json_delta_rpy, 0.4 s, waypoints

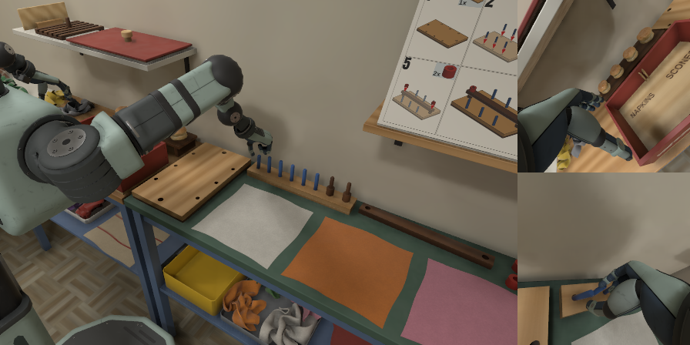R 633 -192 98, 15 15 -98, 70 -71 0, 18, tips 13 17 104, 13 58 105, 5 36 62, -8 34 56. L 361 422 208, 0 0 -100, -100 0 0, 81, tips 13 10 103, 18 -89 104, 3 -89 105, -11 -90 102. Base. Camera -165 -699 694, 69 44 -58, 55 -84 2

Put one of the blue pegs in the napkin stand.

{"right": {"position": {"x": 4.3, "y": 3.1, "z": -25.8}, "rotation": {"roll": 0.1, "pitch": -0.1, "yaw": 0.0}, "grip": 0.20, "thumb": {"thumb_x": 0.0, "thumb_y": 1.7, "thumb_z": 0.7}, "index": {"index_x": -0.1, "index_y": 1.5, "index_z": -0.2}, "middle": {"middle_x": 0.1, "middle_y": 0.0, "middle_z": 0.3}, "ring": {"ring_x": 0.0, "ring_y": 0.1, "ring_z": 0.3}}, "left": {"position": {"x": 0.1, "y": 0.3, "z": -0.1}}}
